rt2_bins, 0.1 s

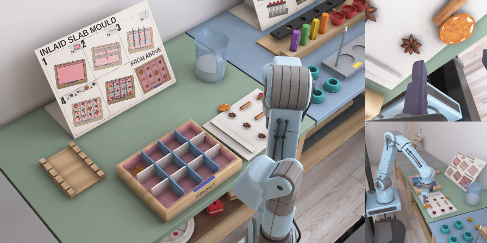R 345 -313 843, 0 0 -100, -53 -85 0, 55. Base. Camera -341 642 2014, 53 -46 -71, -65 -76 0

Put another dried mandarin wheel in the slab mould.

0 128 126 124 128 128 142 61 128 128 128
